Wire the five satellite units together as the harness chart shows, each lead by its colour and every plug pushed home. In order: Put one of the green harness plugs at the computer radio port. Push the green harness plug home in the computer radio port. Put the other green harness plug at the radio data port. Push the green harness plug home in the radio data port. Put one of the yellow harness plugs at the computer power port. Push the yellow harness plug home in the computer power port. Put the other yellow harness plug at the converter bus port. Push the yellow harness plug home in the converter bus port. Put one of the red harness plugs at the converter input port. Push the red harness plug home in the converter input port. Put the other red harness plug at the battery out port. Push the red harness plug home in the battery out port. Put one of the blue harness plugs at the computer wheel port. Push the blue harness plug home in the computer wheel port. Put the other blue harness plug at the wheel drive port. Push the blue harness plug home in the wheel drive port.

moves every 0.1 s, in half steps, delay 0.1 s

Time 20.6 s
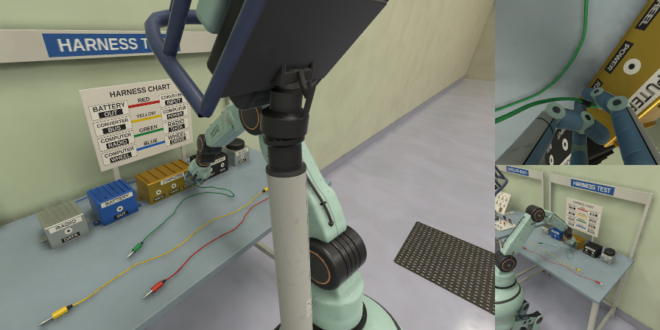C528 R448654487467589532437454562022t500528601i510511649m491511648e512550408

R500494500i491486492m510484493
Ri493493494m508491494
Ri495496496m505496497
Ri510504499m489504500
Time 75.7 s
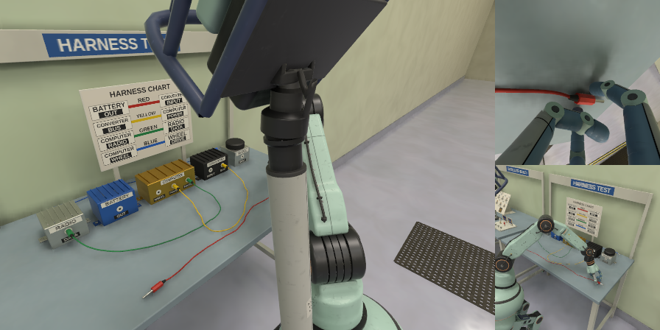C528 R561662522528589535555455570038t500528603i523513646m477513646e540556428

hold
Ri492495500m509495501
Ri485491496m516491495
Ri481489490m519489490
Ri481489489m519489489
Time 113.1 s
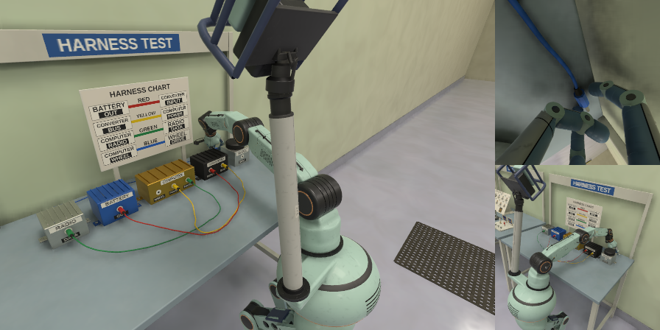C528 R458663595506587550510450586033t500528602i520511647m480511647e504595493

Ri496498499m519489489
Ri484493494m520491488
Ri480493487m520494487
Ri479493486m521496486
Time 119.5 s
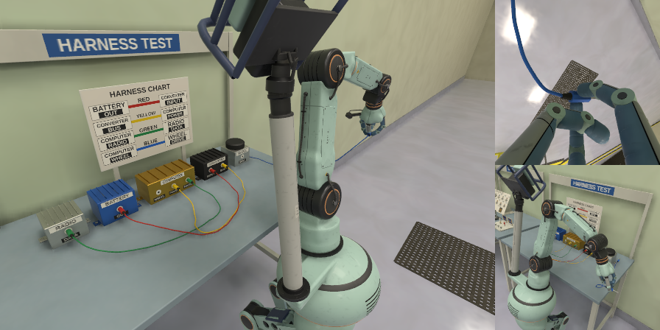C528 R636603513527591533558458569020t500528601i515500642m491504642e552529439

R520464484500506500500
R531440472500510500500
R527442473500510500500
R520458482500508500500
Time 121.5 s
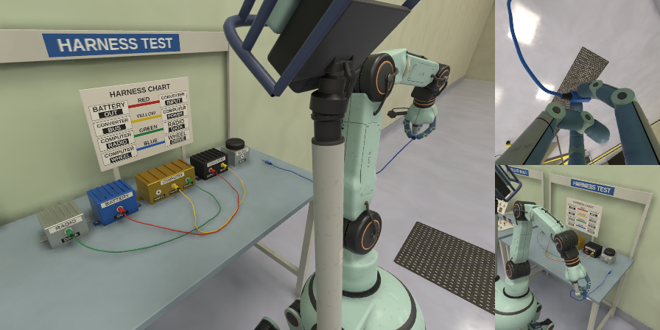C528 R658590472529591530564458564020t500528601i515500642m491504642e567529405

hold
hold
hold
hold
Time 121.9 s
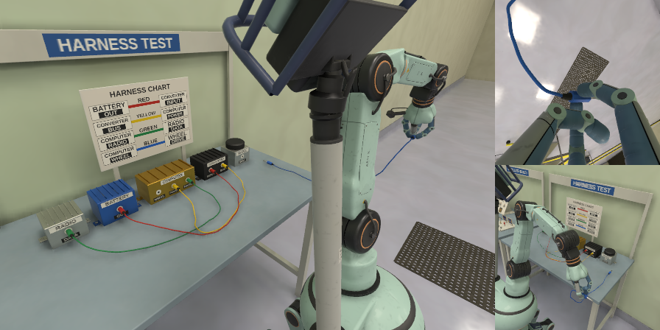C528 R657590473529591530564458565020t500528601i515500642m491504642e567529405

hold
hold
hold
hold
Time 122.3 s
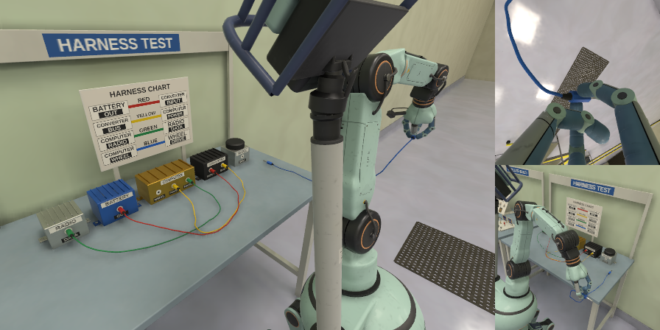C528 R657590473529591530564458565020t500528601i515500642m491504642e567529405

hold
hold
hold
R482490520500494500500
R460480543500488500500
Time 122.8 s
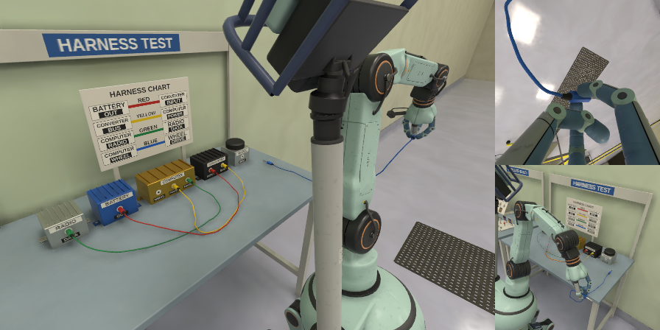C528 R657590474529591530563458565020t500528602i515500642m491504642e567529405

R442474559502484498500
R433474566502480500500
R427474568502478500500
R425478569502478500500
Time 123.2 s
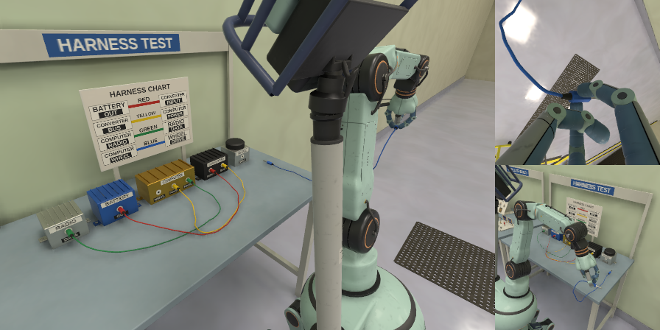C528 R644585487526590534554457572020t500528601i515500642m491504642e565529404

R419482565502478500500
R416486561502478502500
R414492556502476502500
R409496554502476502500
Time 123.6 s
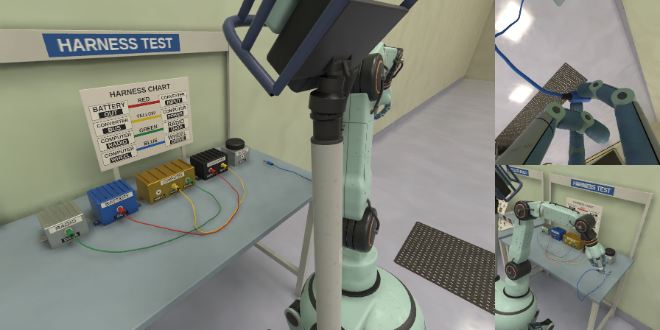C528 R626581501521590539541456580020t500528601i515500642m491504642e564529405

R407500548502476500500
R404504545502476500500
R404508539502478502500
R401512535502478502500
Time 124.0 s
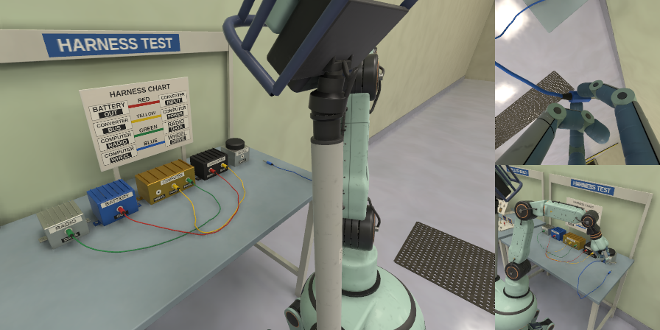C528 R605581512514589543526455585020t500528601i515500642m491504642e562529405

R401516529502478502500
R400518521500478502500
R399522515500478502500
R398526509502478502500
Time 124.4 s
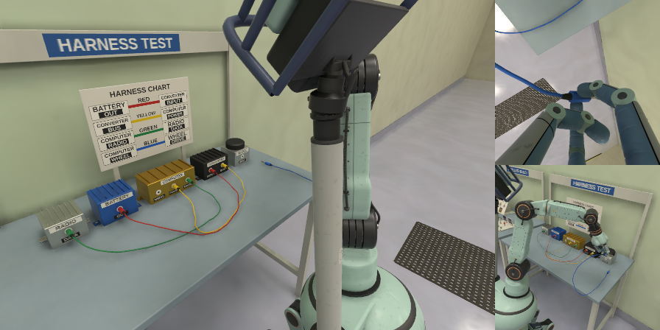C528 R583585518507589545512455588020t500528601i515500642m491504642e560529405

R400528503502478502500
R399528499500478502500
R399532493500480502500
R402532489500480502500
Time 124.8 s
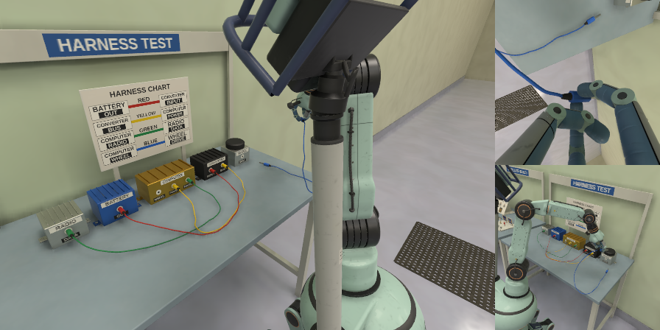C528 R560591519500589546498454589020t500528601i515500642m491504642e559529403

R404532482500480502500
R405532478500482502500
R405532474500482502500
R404534470500482502500
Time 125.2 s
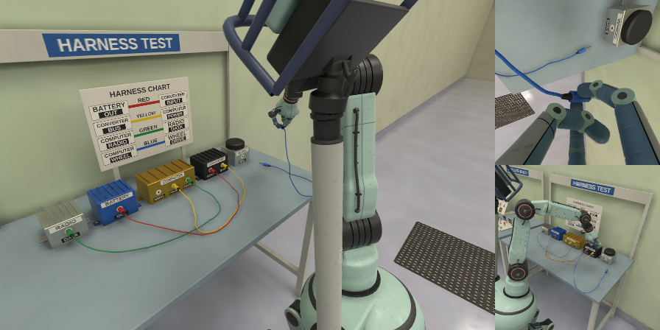C528 R538598515493589546486454588020t500528601i515500642m491504642e559529401

R406534466502482502500
R407534462502482502500
R409532460500482502500
R409532458500482502500
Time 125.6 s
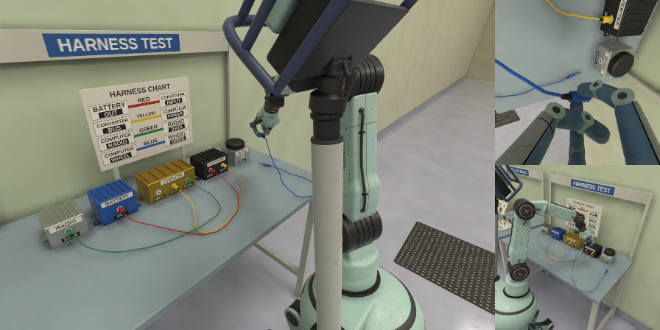C528 R517605507487588546474452584020t500528601i515500642m491504642e558529400

R413532455500482502500
R412532453500482502500
R412534451500484502500
R414534451500484502500
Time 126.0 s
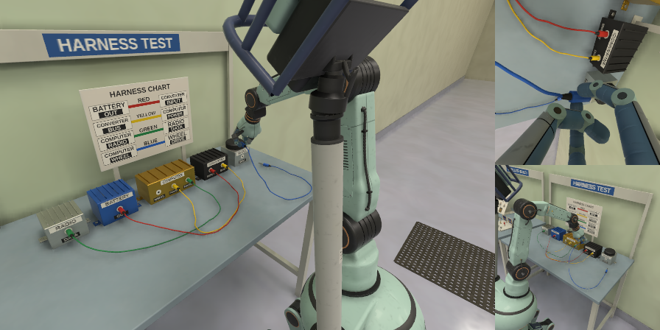C528 R497613497481588544464452580020t500528601i515500642m491504642e557529402

R414534449500484502500
R416536449498484502500
R416536449500484502500
R418536449500486502500
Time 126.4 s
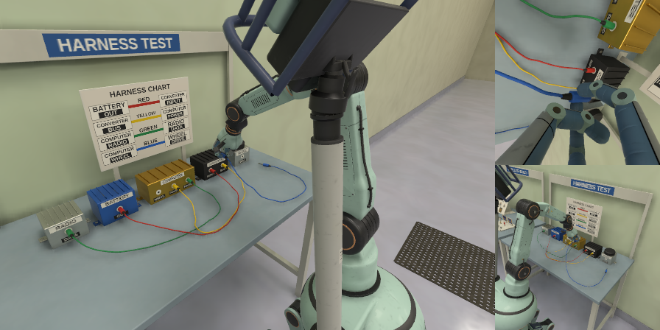C528 R478620486475587542455451575020t500528601i515500642m491504642e553530405

R418538447500488502500
R418542447500490502500
R420544450500490502500
R420548450500490502500
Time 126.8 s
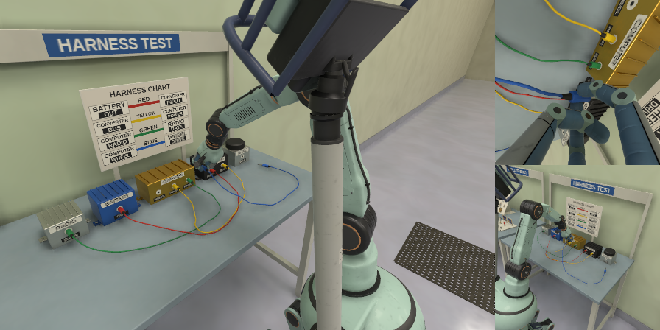C528 R460629475471587540449450570020t500528601i515500642m491504642e545533408

R425550456500490502500
R431552461500492502500
R445548474500494502500
R460540484
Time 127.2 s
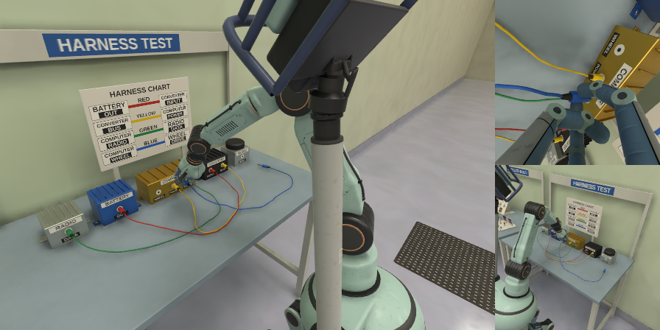C528 R444640465468587539445450567020t500528601i515500642m491504642e533539411

R479522492500498502500
hold
hold
hold
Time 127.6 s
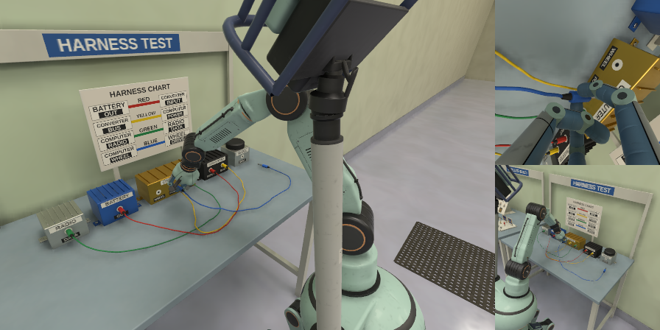C528 R440644464467586539444449566020t500528601i515500642m491504642e528542412

R485514488
R469528475498502498500
R457534474498504498500
R452532481498504498500
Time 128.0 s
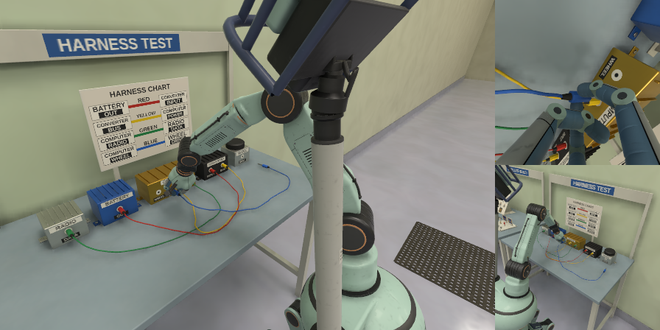C528 R435648461468587538445450567020t500528601i515500642m491504642e524544412

R453526495
R461516508500502500500
R473506513
R483500512
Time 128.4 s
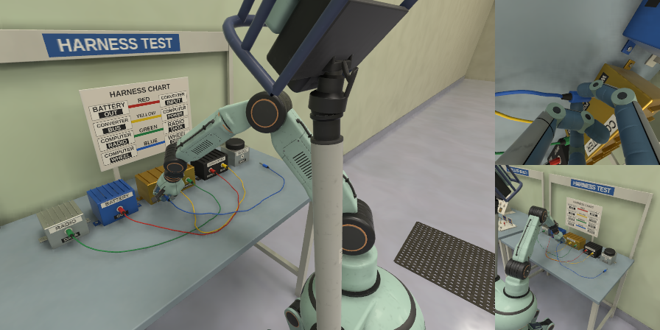C528 R426653460470587538446451568020t500528601i515500642m491504642e515550414

R489500511
R489500513
R487498513
R487500511
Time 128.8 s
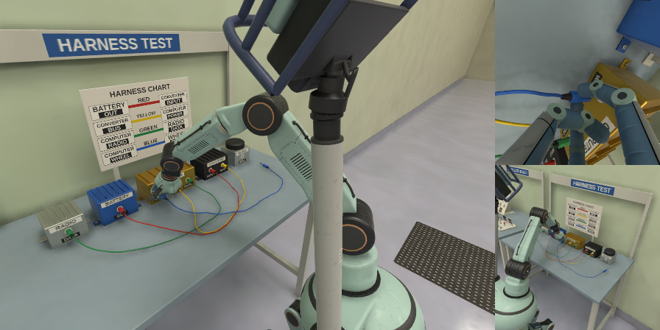C528 R423653463470587538446451568020t500528601i515499642m491504642e513553415

R485500514
R485498514
R489500511
hold
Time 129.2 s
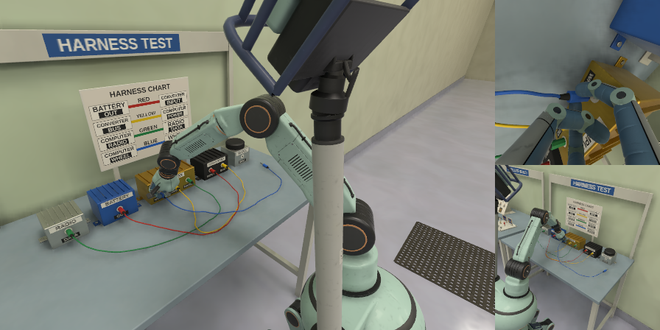C528 R421653466470587538446451568019t500528601i515497642m491502641e511555416

hold
hold
Rt500500501i500504498m502502498
Ri509505498m491505498
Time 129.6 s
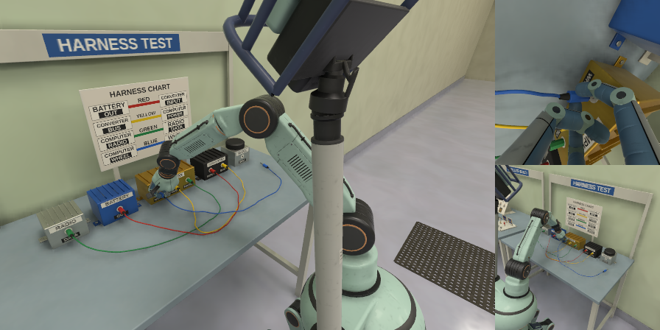C528 R421653466470587538446451568020t500528601i515497642m491502641e511555416

hold
Rt500500499i509506498m491505498
Ri510510502m486509503
Ri503510505m492507506
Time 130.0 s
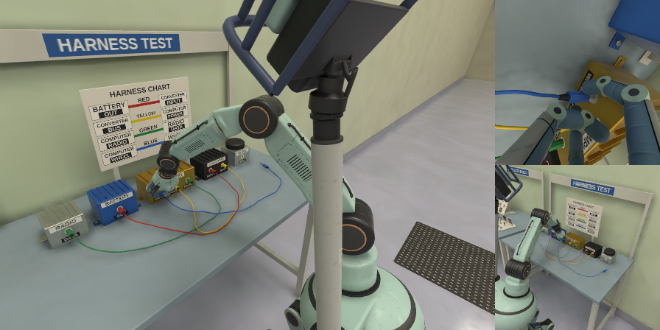C528 R420653466470587538446451568032t500528602i524503639m482507638e511555416

Ri497507505m498504505
Ri495504504m501501504
Rt500500501i497502503m502500503
Ri499501502
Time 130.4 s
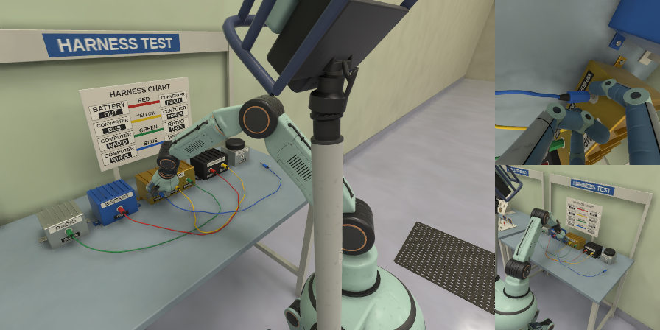C528 R420653466470587538446451568039t500528601i524512645m477513645e511555416

hold
Ri499500500
R502500498500498500500i499500500
R511500489498492498500
R522500478498486498500
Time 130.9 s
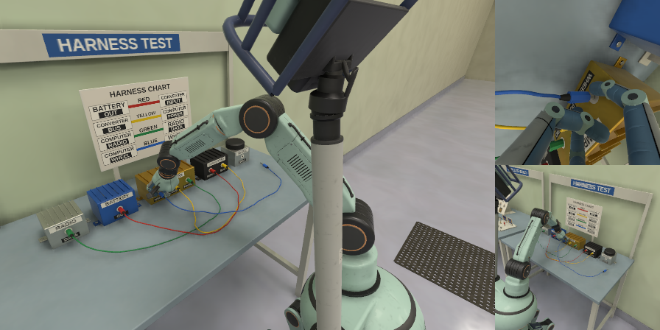C528 R421653465469587538445451568038t500528602i523513646m477513647e511555416

R525500475498484498500
R522500478496486496500
R513502487
hold
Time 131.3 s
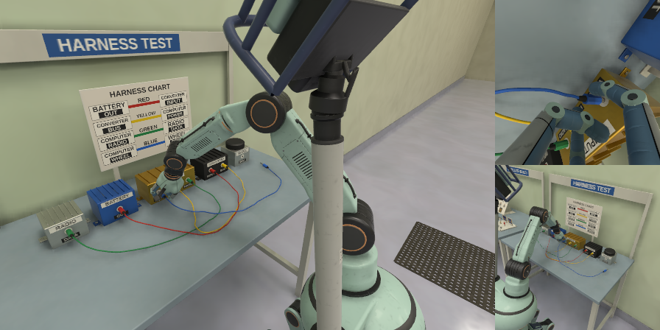C528 R425653460467589532437454563038t500528602i523513646m477513647e515551415

hold
R500500500
Ri491495500m509495500
R500500500500498500500i490495501m510495501
Ri490495501m510494500
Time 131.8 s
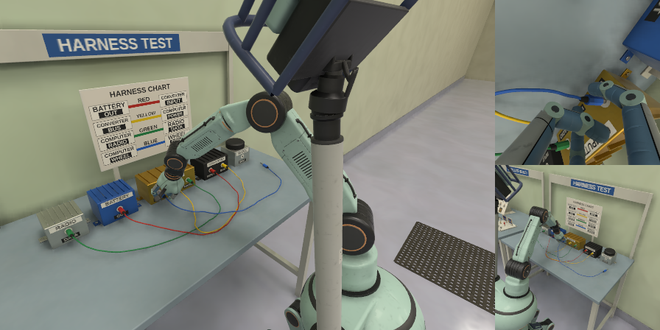C528 R426653460467589532437454563033t500528602i520511647m480511647e516551415

R500500500500500500500i488494499m512493498
Ri490494498
hold
Ri491495496m508496497
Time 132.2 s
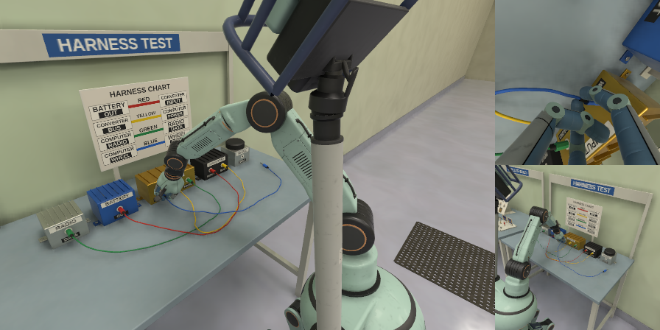C528 R425653460467589532436454562018t500528602i510506648m490505647e516551415

Ri487493493m512495495
Ri483492490m515494493
Ri481491488m518493491
Ri479492487m519494489
Ri478494486m521495487
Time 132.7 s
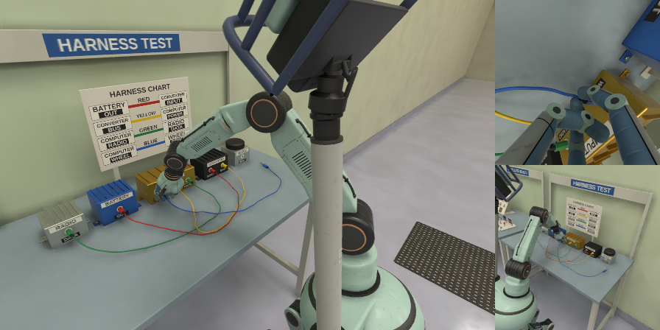C528 R425653460467589532437454562015t500528602i509503647m492502647e516551415

hold
R502500500
R494500505
R487500511
R482500516
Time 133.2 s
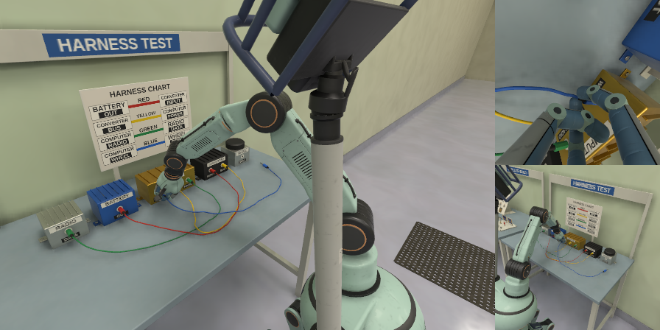C528 R425653461467589532436454562014t500528602i509501646m492501646e515551415

R478500520t500500499i495505500m503506500
R476500523i492512500m505514501
R476502523i492515502m505517503
R480500518t500500501i492515503m505517503
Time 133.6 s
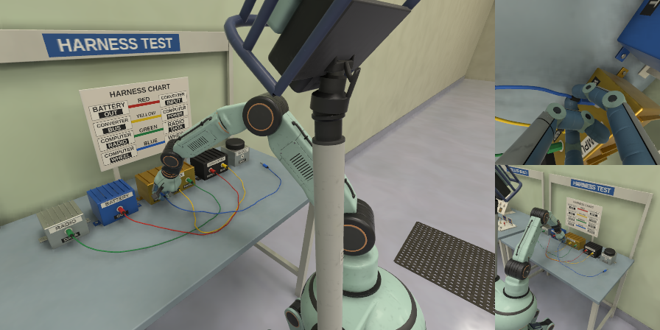C528 R422654463468589531436455563017t500528601i509494644m491495644e513554417

R485500514i492516503m506517503
R496498504i491515501m508516502
R502500498
R507500493
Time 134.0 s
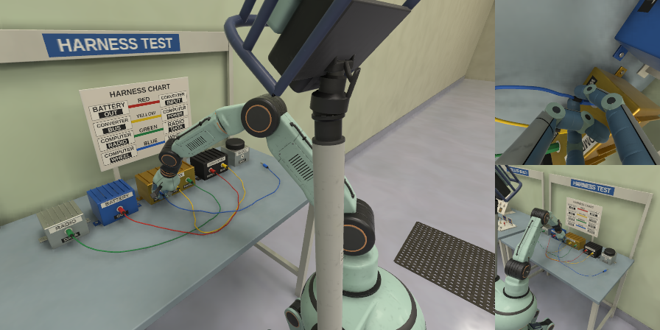C528 R421653464468589532436455562015t500528602i509500648m490500647e512554417

R511500491
hold
R500498500t500500499i496492495m505492495
Ri495490494m505490494
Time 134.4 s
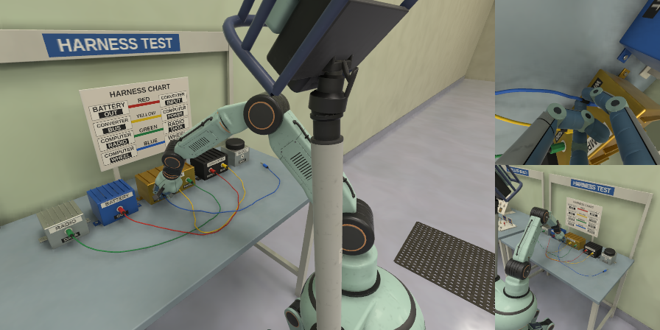C528 R424654462468589532436455562022t500528602i509510650m491511650e514552416

hold
Rt500500501i508505499m492506500
Ri508508499m491511501
Ri506510499m491514501
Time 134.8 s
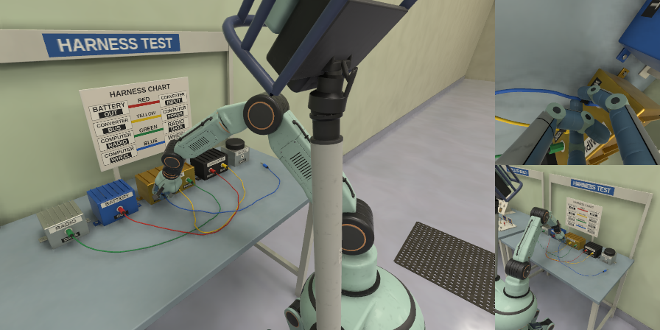C528 R423654462467589532436454562017t500528602i510504647m490504647e514552416

Ri511509501m489509501
R500500500i508504501m493502500
Rt500500499i506501501m496498500
Rt500500498i502499500m499497499
